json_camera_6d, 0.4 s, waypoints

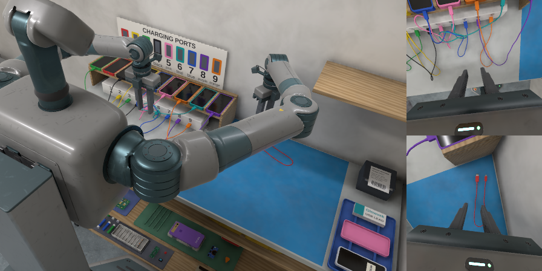R 247 -70 1317, -7 73 68, 81 -35 47, 40. L -230 -108 1256, -5 72 69, 88 36 -31, 39. Base. Camera 1839, 6 -73 -68
{"right": {"position": [0.247, -0.070, 1.317], "rotation": [-0.587, -0.580, 0.565, 0.806, -0.355, 0.473], "gripper": 0.040}, "left": {"position": [-0.230, -0.108, 1.256], "rotation": [0.478, -0.587, 0.654, 0.877, 0.364, -0.314], "gripper": 0.039}, "base": [0.000, 0.000, 0.000]}

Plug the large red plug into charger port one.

{"right": {"position": [0.240, -0.005, 1.394], "rotation": [-0.620, -0.564, 0.545, 0.782, -0.389, 0.488], "gripper": 0.040}, "left": {"position": [-0.253, -0.108, 1.252], "rotation": [0.476, -0.574, 0.666, 0.877, 0.366, -0.312], "gripper": 0.039}, "base": [0.000, 0.000, 0.000]}
